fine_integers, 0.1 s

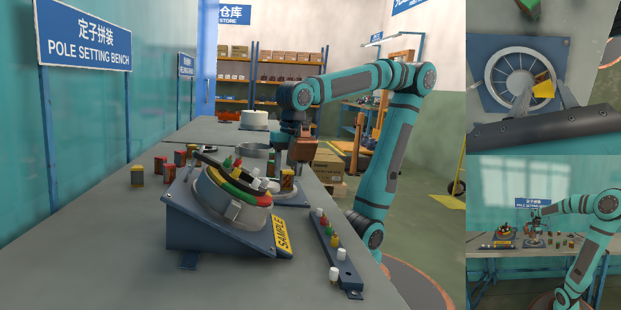R 305 299 64, -1 0 -100, -83 -56 0, 51. Base. Camera 139 1194 321, 35 -91 -23, -93 -37 6
30488,29934,6420,-27716,14784,133,5055,0,0,0

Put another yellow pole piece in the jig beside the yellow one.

31361,29513,8728,-27702,14771,120,5055,13,-1,0
